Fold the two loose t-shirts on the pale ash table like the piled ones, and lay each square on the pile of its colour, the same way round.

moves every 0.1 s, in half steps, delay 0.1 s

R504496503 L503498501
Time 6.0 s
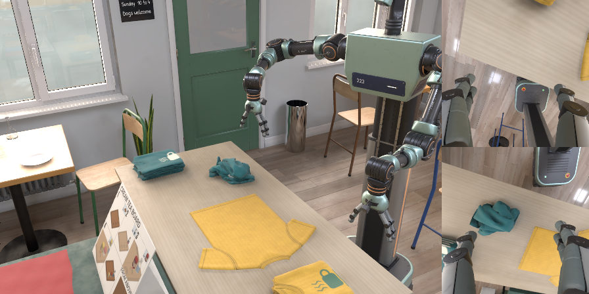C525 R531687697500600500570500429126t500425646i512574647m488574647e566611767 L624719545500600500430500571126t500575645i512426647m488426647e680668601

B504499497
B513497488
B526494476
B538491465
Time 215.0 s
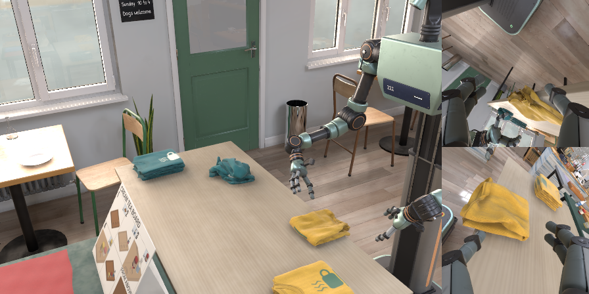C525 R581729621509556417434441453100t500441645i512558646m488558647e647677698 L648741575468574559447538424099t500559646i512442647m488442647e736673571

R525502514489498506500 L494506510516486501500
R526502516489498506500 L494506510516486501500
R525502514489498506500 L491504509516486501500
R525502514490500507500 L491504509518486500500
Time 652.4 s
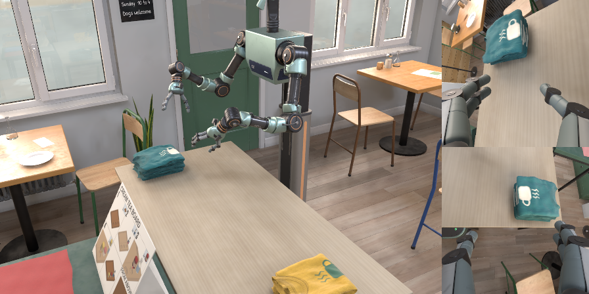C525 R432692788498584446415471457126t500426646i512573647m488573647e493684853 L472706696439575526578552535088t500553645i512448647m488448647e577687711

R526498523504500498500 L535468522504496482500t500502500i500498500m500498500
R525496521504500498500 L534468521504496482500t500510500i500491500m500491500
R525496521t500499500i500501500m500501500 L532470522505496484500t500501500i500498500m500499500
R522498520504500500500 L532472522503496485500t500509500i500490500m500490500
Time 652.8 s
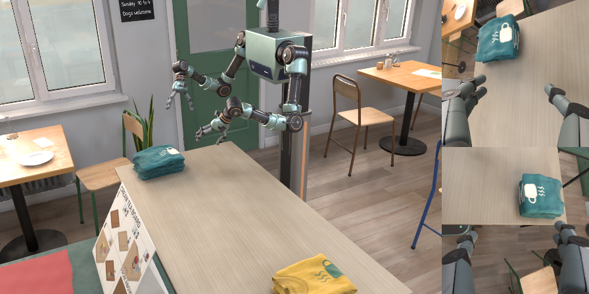C525 R437692793498586449414472457126t500426646i512573647m488573647e495685858 L479699701448581526583541539103t500561646i512441647m488441647e577686711

R521498518 L531474520503498485500t500502500i500498500m500498500
R520498517503502501500 L530476518504498486500t500510500i500490500m500490500
R517498516502502499500 L526480516502498487500t500502500i500498500m500498500
R516496514 L524482515502498490500t500506500i500491499m500490499
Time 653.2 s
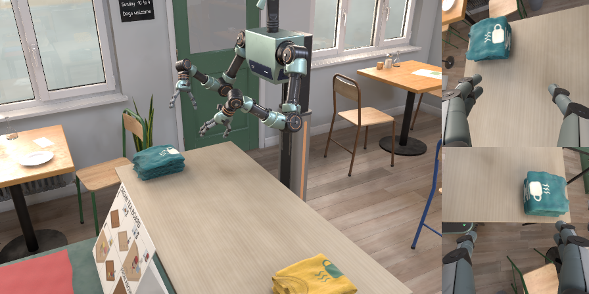C525 R440692796497587451414473457126t500425646i512574647m488574647e497686862 L485695704455585527585531542118t500568646i512433647m488433647e576686710

R514498513502500499500 L521484514502498490500t500505500
R508498507503500501500 L514490509t500506500m500494500
R504498503
Li500499500
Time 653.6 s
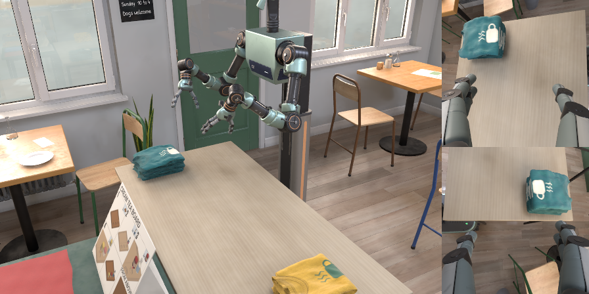C525 R442692798498588452414474457126t500425646i512574647m488574647e498686863 L489692706460588527586526543126t500574646i512427646m488425646e575686710

hold
hold
hold
hold
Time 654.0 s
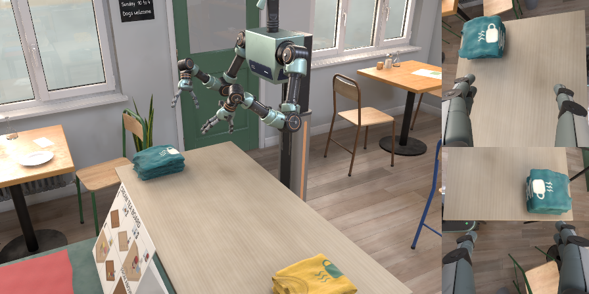C525 R442692798498588452414474457126t500425646i512574647m488574647e498686863 L488693706460588527586526543126t500575646i512426646m488426647e575686710

hold
hold
hold
hold
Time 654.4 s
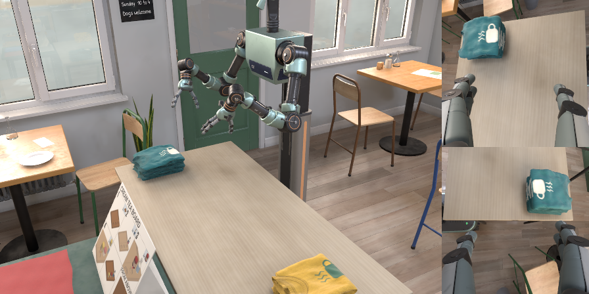C525 R442692798498588452414474457126t500425646i512574647m488574647e498686863 L488692706460588527586526543126t500575646i512426646m488426647e575686710

hold
hold
hold
hold
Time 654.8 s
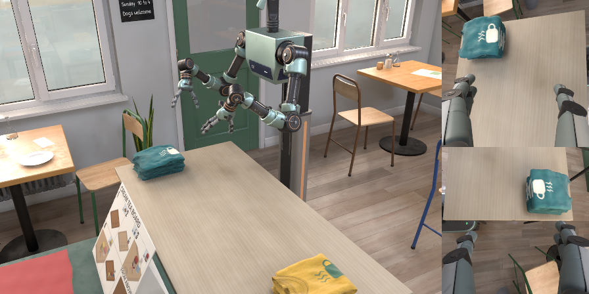C525 R442692798498588452414474457126t500425646i512574647m488574647e498686863 L488693706460588527586526543126t500575646i512426646m488426647e575686710

done
